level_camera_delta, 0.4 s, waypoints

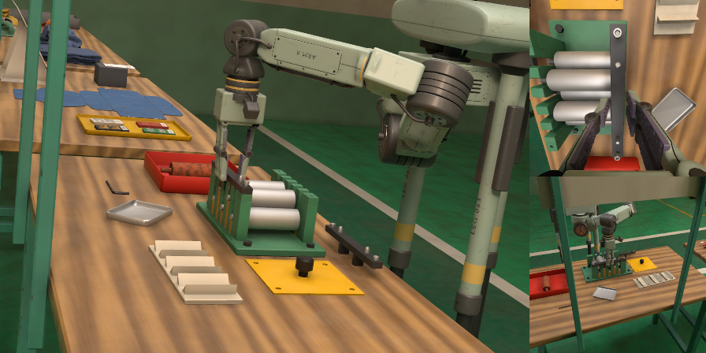R -17 354 1620, 0 100 0, -95 0 -31, 28. Base. Camera 474, 3 22 98, 99 -13 0

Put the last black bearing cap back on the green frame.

R500494500500500500506 B500500500
